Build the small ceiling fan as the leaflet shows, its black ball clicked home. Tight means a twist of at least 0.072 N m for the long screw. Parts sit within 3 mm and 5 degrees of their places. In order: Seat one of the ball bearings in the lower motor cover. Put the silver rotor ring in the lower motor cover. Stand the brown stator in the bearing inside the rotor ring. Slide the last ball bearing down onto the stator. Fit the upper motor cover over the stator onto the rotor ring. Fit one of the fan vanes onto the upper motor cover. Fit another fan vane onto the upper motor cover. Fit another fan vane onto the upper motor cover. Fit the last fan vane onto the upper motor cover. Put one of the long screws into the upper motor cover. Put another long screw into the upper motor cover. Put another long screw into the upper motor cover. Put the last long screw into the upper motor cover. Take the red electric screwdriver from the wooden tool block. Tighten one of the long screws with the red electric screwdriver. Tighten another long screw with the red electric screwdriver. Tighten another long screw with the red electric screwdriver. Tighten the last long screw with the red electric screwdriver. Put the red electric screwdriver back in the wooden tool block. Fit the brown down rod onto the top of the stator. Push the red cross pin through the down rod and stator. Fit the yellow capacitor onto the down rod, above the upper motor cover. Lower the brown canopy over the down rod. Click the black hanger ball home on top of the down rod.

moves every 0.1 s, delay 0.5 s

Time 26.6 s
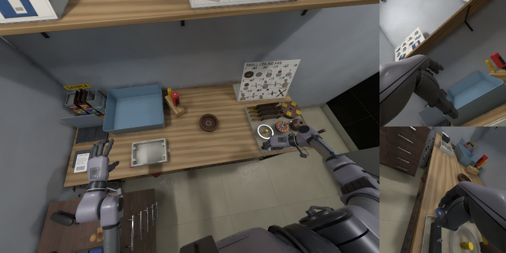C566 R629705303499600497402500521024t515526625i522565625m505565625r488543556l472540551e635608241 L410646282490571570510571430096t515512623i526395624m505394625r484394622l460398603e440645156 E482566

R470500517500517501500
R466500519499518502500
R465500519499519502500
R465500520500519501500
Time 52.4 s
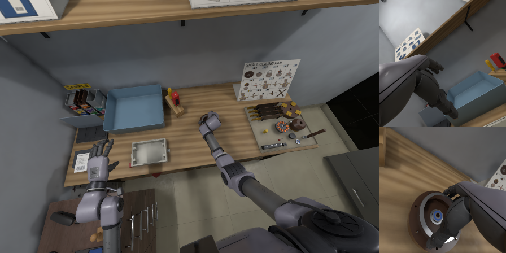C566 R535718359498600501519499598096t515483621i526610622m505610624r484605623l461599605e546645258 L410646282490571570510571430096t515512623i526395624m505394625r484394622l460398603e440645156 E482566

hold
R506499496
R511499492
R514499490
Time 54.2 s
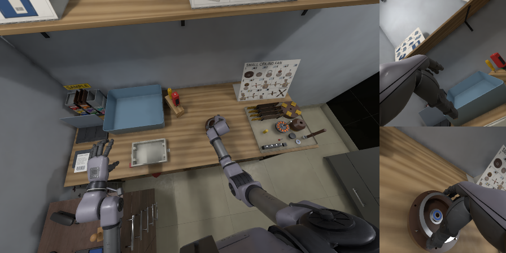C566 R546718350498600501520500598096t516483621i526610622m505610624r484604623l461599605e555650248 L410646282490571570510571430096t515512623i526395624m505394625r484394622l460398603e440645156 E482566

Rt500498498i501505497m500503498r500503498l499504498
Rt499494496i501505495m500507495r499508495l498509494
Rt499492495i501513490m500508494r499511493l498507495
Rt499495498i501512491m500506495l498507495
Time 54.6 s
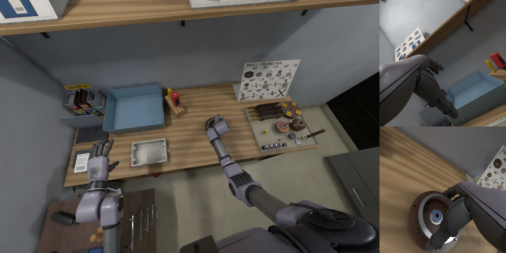C566 R546717350498600501520499598096t516480620i526609623m505611624r484605623l461599605e555650248 L410646282490571570510571430096t515512623i526395624m505394625r484394622l460398603e440645156 E482566

Rt499497499i500504497m500502498r499506496l499506495
hold
hold
Ri500498501
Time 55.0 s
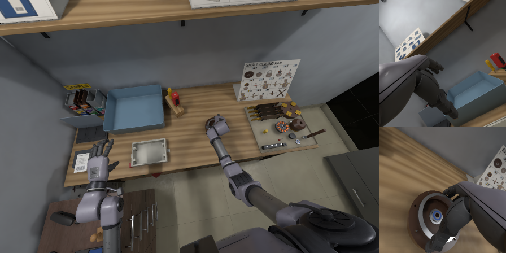C566 R546718350498600501520500598096t516477618i527613621m505616620r483611619l459606600e554650248 L410646282490571570510571430096t515512623i526395624m505394625r484394622l460398603e440645156 E482566

Ri500499501
hold
hold
hold
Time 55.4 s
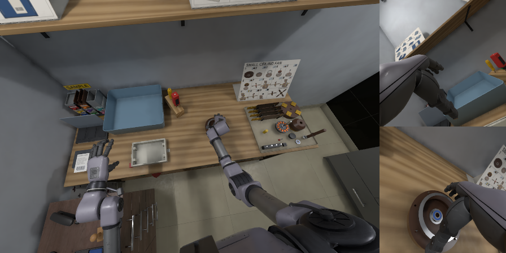C566 R546718350498600500520500598096t515474617i528620615m505620617r483619614l458613594e554649248 L410646282490571570510571430096t515512623i526395624m505394625r484394622l460398603e440645156 E482566

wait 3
R500490499
R500479499
R500476500
R500480500
R500488500
hold
hold
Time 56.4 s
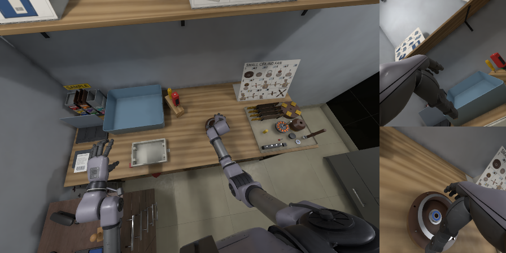C566 R546715350498600501520500598096t515474617i527619616m505620617r483619614l458614594e555650247 L410646282490571570510571430096t515512623i526395624m505394625r484394622l460398603e440645156 E482566

hold
hold
Rt500501501i500498502m500499501r500499501
Rt500505503i499494505m500496503r502482503l501493505
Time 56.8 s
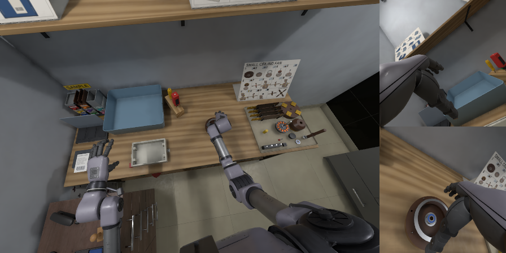C566 R546708350498600501520500598096t515474617i527619616m505620617r483619614l458614594e555650246 L410646282490571570510571430096t515512623i526395624m505394625r484394622l460398603e440645156 E482566

Rt500510505i499489507m500492506r505439493l508463513
Rt500512505i499489506m500489507r506426466l514432495
Rm500490505r504445451l513434465
Rr501479460l507462454
Rm500498501
Rr500500494
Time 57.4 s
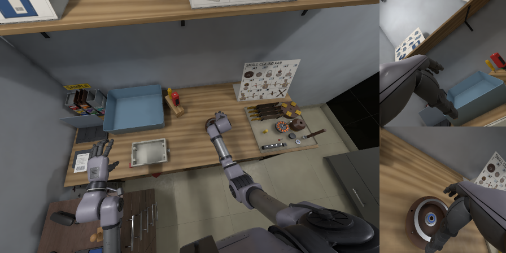C566 R546708350498600500520500598096t515477619i527616619m505617619r484608616l459609597e555650246 L410646282490571570510571430096t515512623i526395624m505394625r484394622l460398603e440645156 E482566

R501500500t500507502i500498501m500498500l500500497
R509498501t500510502i499495502m500494500
R520496502t500513501i499492501m500491500
R532493503t500512500i499490501m500490500
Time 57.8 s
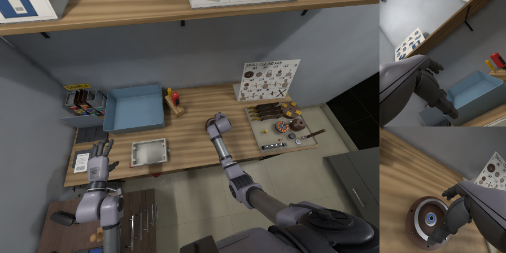C566 R546708350498600500520500598096t515488623i526606624m505606625r489540569l473537565e555650246 L410646282490571570510571430096t515512623i526395624m505394625r484394622l460398603e440645156 E482566

R539492504t500510500i499492500m500489500
R544491504t500509500i500495498m500489500
R545491504500501500500t500510500i500495499m500489500
R544491504t500511500i499493499m500489500
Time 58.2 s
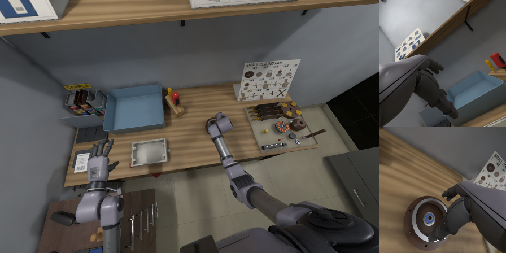C566 R549707350498600500520500598093t515495625i526603625m505603625r489540566l473537560e556650246 L409646282490571570510571430096t515512623i526395624m505394625r484394622l460398603e440645156 E482566

R541492504t500511500i499491500m500489500
R531493503500500499500t500509500i499490500m500489500
R521495502t500503500i499489500m500493500
R511498501t500502500i499489500m500495500
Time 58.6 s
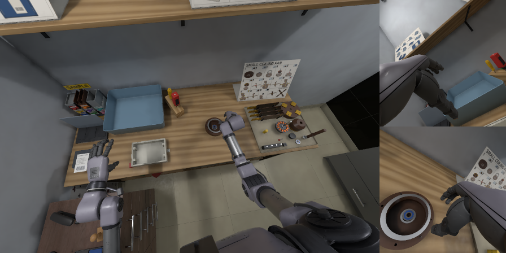C566 R565704352498600501520500598067t515508625i525592626m505589625r489540566l473537560e569650247 L410646282490571570510571430096t515512623i526395624m505394625r484394622l460398603e439644156 E482566

Rt500503500i500495500m500496500
Ri500495500
Rt500504499m500497499
Rt500501500i500498500m500499500 B500499499
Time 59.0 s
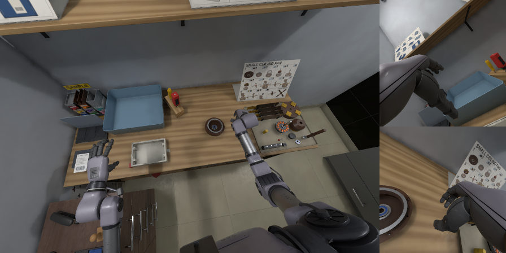C566 R581700353499600500520500598043t515520625i524581626m505575625r489540566l473537560e583647248 L410646282490571570510571430096t515512623i526395624m505394625r484394622l460398603e439645156 E482566

Ri500499500 B501491493
B503476483
B504461472
B505450463
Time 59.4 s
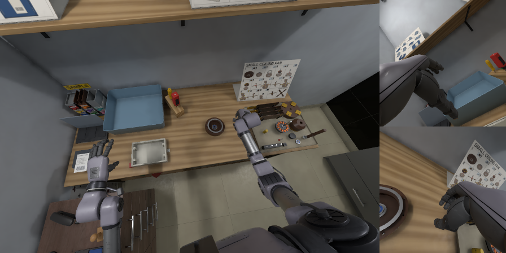C566 R583700353499600500520500598034t515523625i523572625m505571625r489540566l473537560e585646248 L410646282490571570510571430096t515512623i526395624m505394625r484394622l460398603e440645156 E482566

B505449461
B505453465
B504463472
B503479484
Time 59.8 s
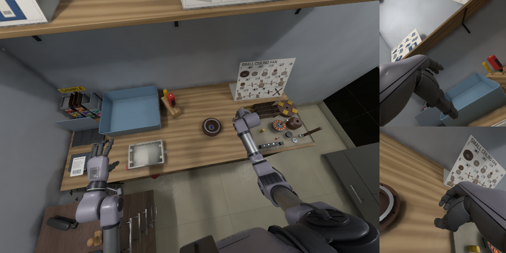C566 R588702351499600500521500598032t515524625i523571625m505570625r489540566l473537560e587647246 L414647281490571570509571430096t515512623i526395624m505394625r484394622l460398603e442646153 E482566

hold
hold
hold
hold
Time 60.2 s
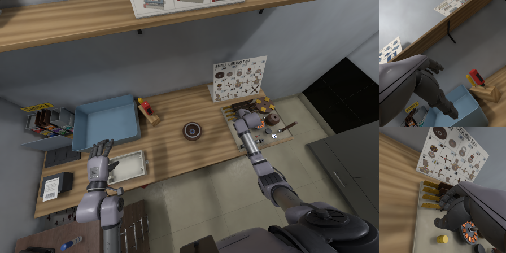C566 R587703353499600501521500598032t515524625i523570625m505570625r489540566l473537560e586649247 L413649284491571570509571430096t515512623i526395624m505394625r484394622l460398603e440648155 E482566

hold
hold
hold
hold
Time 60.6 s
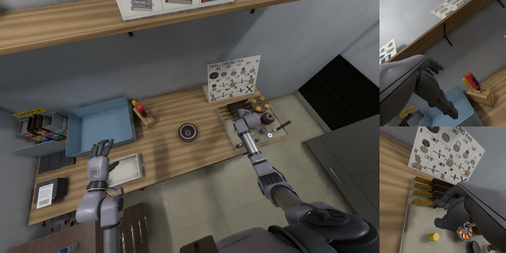C566 R584701353499600500521500598032t515524625i523570625m505570625r489540566l473537560e586647248 L410647284491571570509571430096t515512623i526395624m505394625r484394622l460398603e440645158 E482566

R510497501
R521495502
R533492503
R540490503
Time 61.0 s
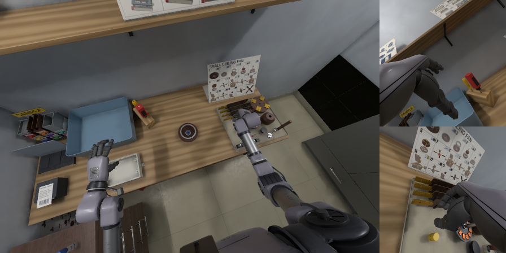C566 R585701354499600500521500598032t515524625i523570625m505570625r489540566l473537560e586647248 L411647284491571570509571430096t515512623i526395624m505394625r484394622l460398603e439645158 E482566

R544489503
R546489503500501499500
R545489503
R541490503
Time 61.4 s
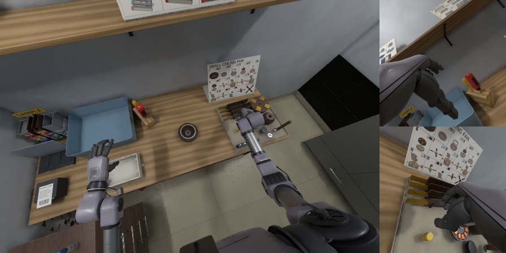C566 R591700354499600500521500598032t515524625i523570625m505570625r489540566l473537560e589646248 L411647284491571570509571430096t515512623i526395624m505394625r484394622l460398603e439645158 E482566

R533492503
R523495502
R511497501
hold
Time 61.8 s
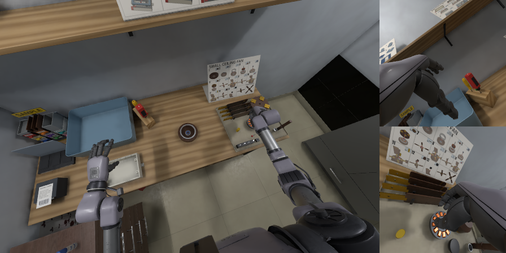C566 R610695355500600501522500598032t515524625i523570625m505570625r489540566l473537560e603639250 L411647284491571570509571430096t515512623i526395624m505394625r484394622l460398603e439645157 E482566

hold
hold
hold
R500511500499500500500
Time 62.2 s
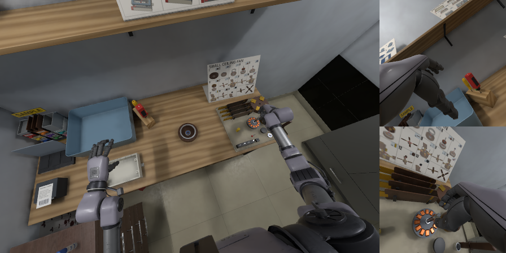C566 R622692356500600501522500598032t515524625i523570625m505570625r489540566l473537560e612632251 L411647284491571570509571430096t515512623i526395624m505394625r484394622l460398603e439645157 E482566

R500521500
R499523500
R499521500
R500512500
R500504500
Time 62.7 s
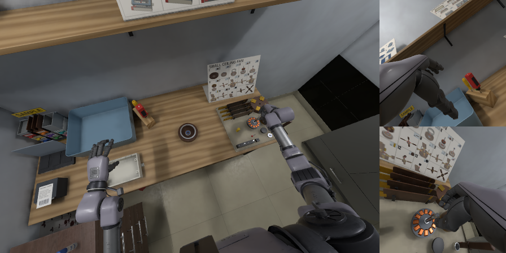C566 R623692356500600501522500597032t515524625i523570625m505570625r489540566l473537560e613632251 L411647284491571570509571430096t515512623i526395624m505394625r484394622l460398603e439645158 E482566

hold
hold
Rt500503500i500498500m500498500
Rt500506500i500495500m500495500
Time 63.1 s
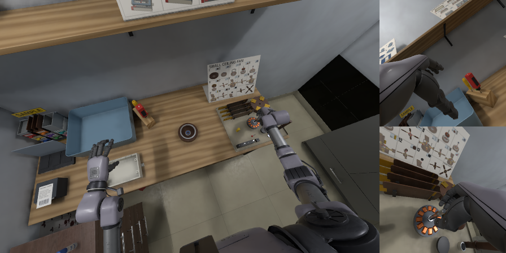C566 R623701356500600499522501598032t515524625i523570625m505570625r489540566l473537560e607635254 L411647284491571570509571430096t515512623i526395624m505394625r484394622l460398603e439645158 E482566

Ri500495500m500495500
Rt500505500i499495500m500495500
Rt500505500i499495500m500495500
Rt500505500i499495500m500495500
Rt500505500i499494500m500495500
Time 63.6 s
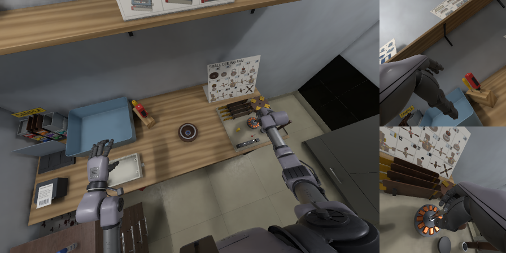C566 R623702356500600500522500598031t515524625i523570625m505570625r489540566l473537560e607635254 L411647284491571570509571430096t515512623i526395624m505394625r484394622l460398603e439645158 E482566

Rt500505500i499494500m500495500
Rt500505500i499494500m500495500
Rt500501500i499494500m500495500
Rm500494500
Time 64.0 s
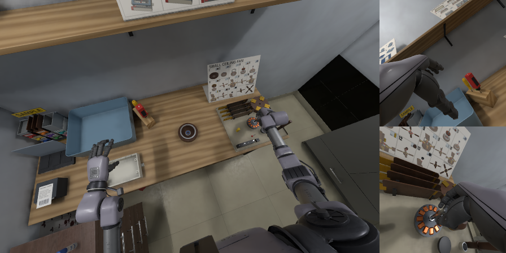C566 R623702356500600500522500598018t515531625i522564626m505563625r489540566l473537560e607635254 L411647284491571570509571430096t515512623i526395624m505394625r484394622l460398603e439645158 E482566

Rt500504499i500497499m500499499
Rt501516495i499493497m500496497r500500499l500500499
Rt503528489i499488494m500491494r500500497l500500497
Rt504534484i499483492m500487492
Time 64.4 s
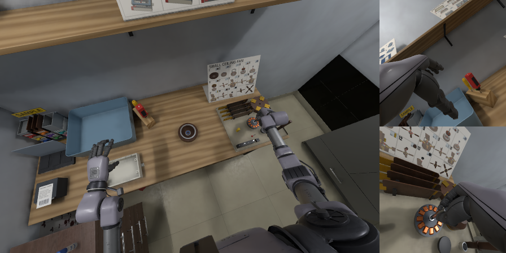C566 R623702356500600500522500597007t515535625i521557626m505557626r489540566l473537560e607635254 L411647284491571570509571430096t515512623i526395624m505394625r484394622l460398603e439645158 E482566

Rt504529487i499485494m500488494r500500497
Rt503522491i499488495m500490495r500500497l500500498
Rl500500498
Rr500500497l500500498
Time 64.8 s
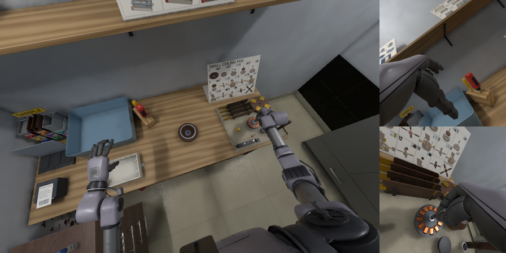C566 R623702356500600500522500597003t515537625i521555626m505554625r489540566l473537559e607635254 L411647284491571570509571430096t515512623i526395624m505394625r484394622l460398603e439645158 E482566

R500498500r500501497l500500498
R500487500
R500474500t503524490r500501497l500501498
R501459503t504527488i499486494m500487493l500501498
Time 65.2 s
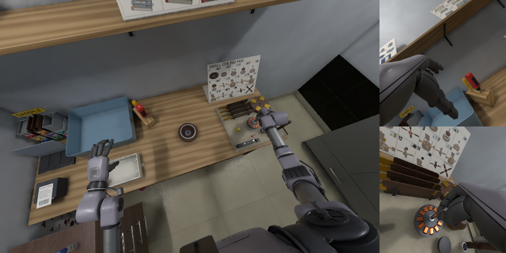C566 R623702356500600500522500597001t515538624i521554625m505554625r489540562l473537556e607635254 L411647284491571570509571430096t515512623i526395624m505394625r484394622l460398603e439645158 E482566

R499450502500499500500t504529486i499484493m500486492r500501498
R487456500500492500500t505530486i499483493l500501499
R473470498500486500500m500486492r500501499l500501499
R464485496500482501500
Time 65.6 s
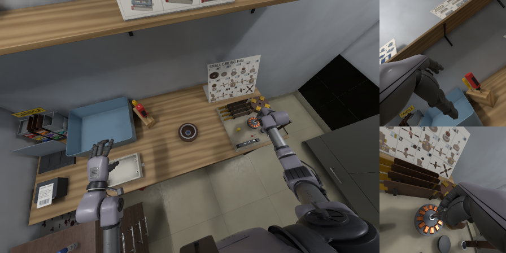C566 R622699356500600500522500597002t515538624i521554625m505555625r488541558l473537554e608635253 L410647284491571570509571430096t515512623i526395624m505394625r484394622l460398603e439645158 E482566

R463492496500481501500
R464495496500480500500
R464496496500481500500
R463497496500481501500
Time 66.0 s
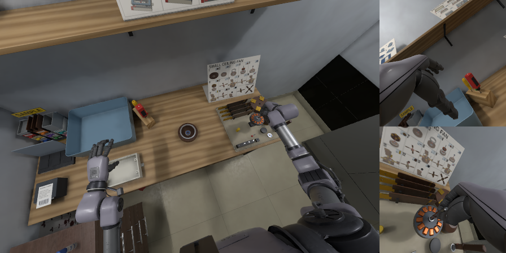C566 R619683355501600500515500599001t515539624i521554626m505554625r488542556l473539552e617628250 L411647284491571570509571430096t515512623i526395624m505394625r484394622l460398603e439645158 E482566

R464497496500481501500
R464496496500481501500
R464496496500481501500
R463497496500481501500
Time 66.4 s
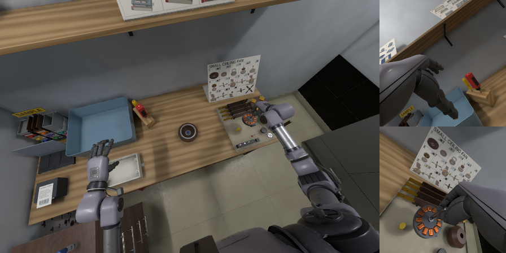C566 R603681353501600500487500599001t515539624i521554626m505554625r488543556l472539551e617629248 L411647284491571570509571430096t515512623i526395624m505394625r484394622l460398603e439645158 E482566

R464497495500481500500
R463496495500481500500
R464496496500481501500
R464497496500481501500
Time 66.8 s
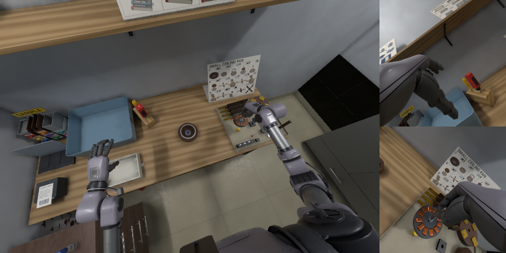C566 R587681351500600500460500591000t515539624i521554626m505554625r488543556l472539551e612633249 L411647284491571570509571430096t515512623i526395624m505394625r484394622l460398603e439645158 E482566

R464497496500482500500
R464497496500482500500
R464497496499481500500
R464496496499481500500
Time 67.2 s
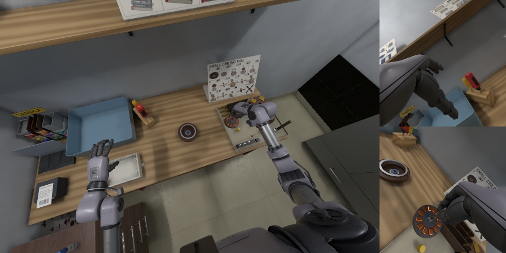C566 R571681349500600501435499576000t515539624i521554626m505554625r488543556l472539551e603638252 L411647284491571570509571430096t515512623i526395624m505394625r484394622l460398603e440645158 E482566

R464496495500481501500
R463497495500481501500
R463497496500482500500
R463497496500481500500
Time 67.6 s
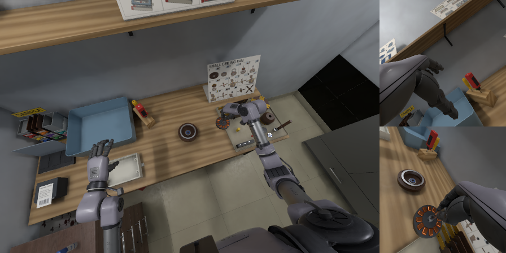C566 R555681347499600501416499555000t515539624i521554626m505554625r488543556l472539551e592642256 L411647284491571570509571430096t515512623i526395624m505394625r484394622l460398603e440645158 E482566

R464496495500481500500
R464497495500481500500
R463497495500481500500
R463496496500482500500
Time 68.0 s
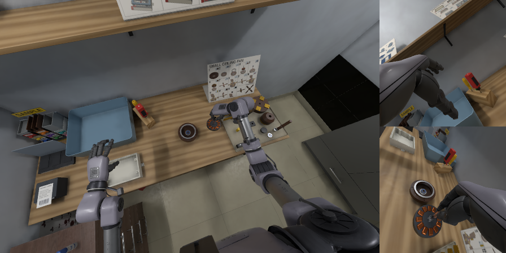C566 R539681344499600500404499529000t515539624i521554626m505554625r488543556l472539551e578644261 L411647284491571570509571430096t515512623i526395624m505394625r484394622l460398603e440645158 E482566

R463497496500481500500
R463500496500481500500
R463504495500482500500
R467515496500484500500
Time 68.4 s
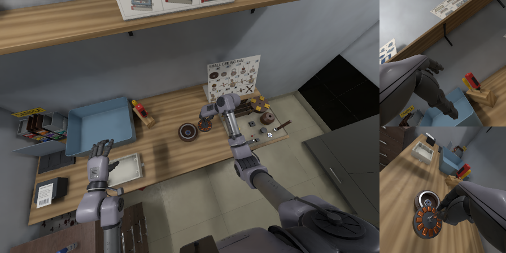C566 R523681342499600500400499501000t515539624i521554626m505554625r488543556l472539551e562643266 L411647284491571570509571430096t515512623i526395624m505394625r484394622l460398603e440645158 E482566

R472527497500486500500
R484528498500491500500
R494522499
R499511501
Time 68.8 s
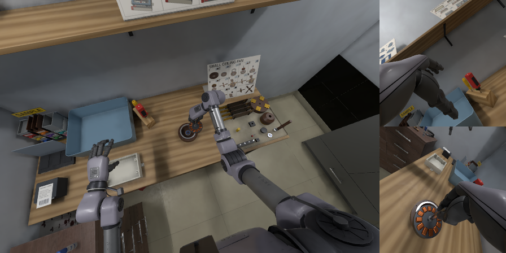C566 R507682340499600500404499473000t515539624i521554626m505554625r488543556l472539551e546639271 L411647284491571570509571430096t515512623i526395624m505394625r484394622l460398603e440645158 E482566

R500502501501500500500
hold
hold
hold
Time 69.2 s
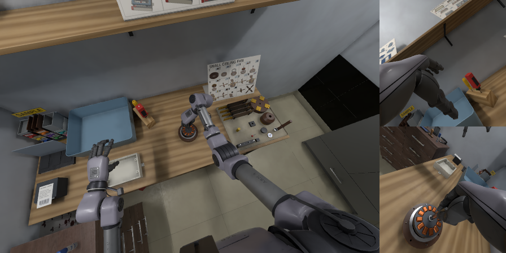C566 R497694338499600499410498456000t515539624i521554626m505555625r488543556l472539551e537632276 L411647284491571570509571430096t515512623i526395624m505394625r484394622l460398603e440645158 E482566

hold
R499497502
hold
R499496502
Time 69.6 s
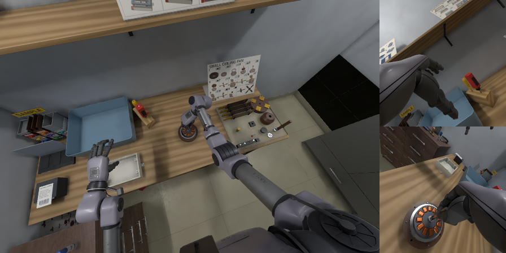C566 R497696338499600500410499456000t515539624i521554626m505554625r488543556l472539551e536632277 L411647284491571570509571430096t515512623i526395624m505394625r484394622l460398603e439645158 E482566

Rt506529486i499482492m500485491l500501500
hold
hold
R500498502500501501500
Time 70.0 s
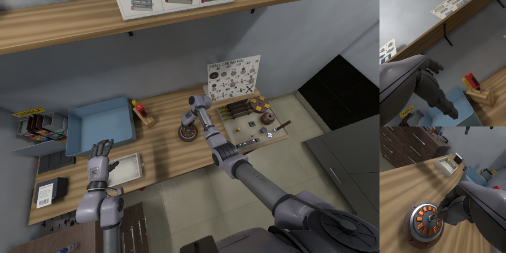C566 R497696338499600500410499456000t515539624i521554626m505554625r488543556l472539551e536632277 L411647284491571570509571430096t515512623i526395624m505394625r484394622l460398603e439645158 E482566

R500498502499502502500
R500498501499502502500
R500498501500502502500
R500499501500502502500
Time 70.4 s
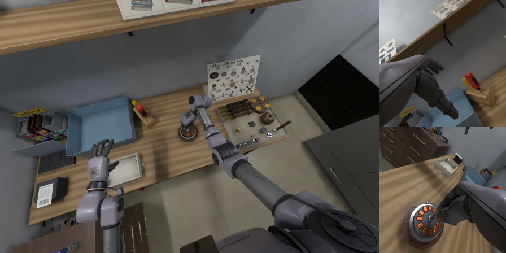C566 R497696339499600500410499456000t516539624i521555626m505554625r488543556l472540551e536631277 L411647284491571570509571430096t515512623i526395624m505394625r484394622l460398603e439645158 E482566

R501499502499502502500
hold
R500497502500501501500t504528486
hold
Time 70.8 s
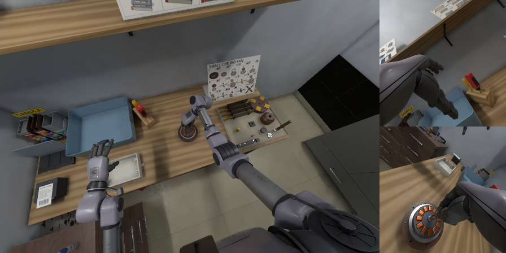C566 R497696339496600499409496458000t516539624i521555626m505554625r488543556l472540551e537632277 L411647284491571570509571430096t515512623i526395624m505394625r484394622l460398603e439645158 E482566

hold
hold
hold
hold
